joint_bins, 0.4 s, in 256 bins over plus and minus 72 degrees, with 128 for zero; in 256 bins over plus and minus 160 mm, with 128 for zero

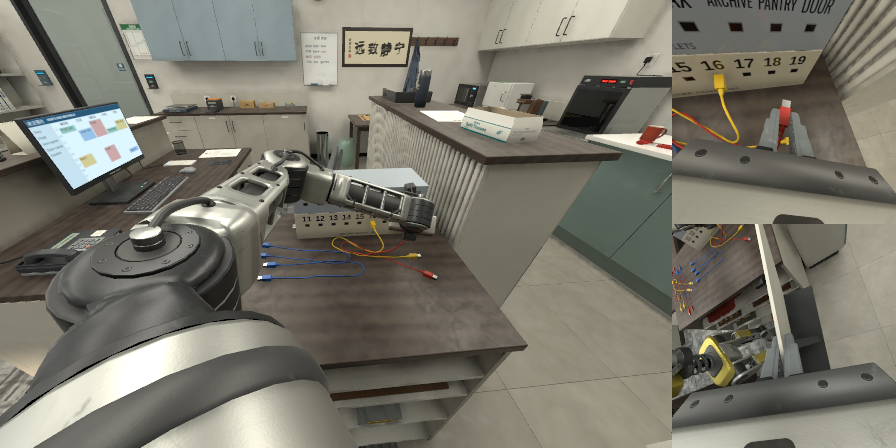R joints 132 65 -123 81 -41 88 -35, 452 -323 330, 4 58 -81, 77 -54 -35, 4. L joints 81 55 -100 91 36 -67 93, 583 396 100, 57 44 -70, 62 -79 0, 14. Torso joints 463. Base. Head 55 35. Camera 91 72 503, 47 67 -57, 82 -57 0

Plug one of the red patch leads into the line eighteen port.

128 128 128 128 128 128 128 0 125 109 131 93 137 115 140 0 127 128 128 128 128 128
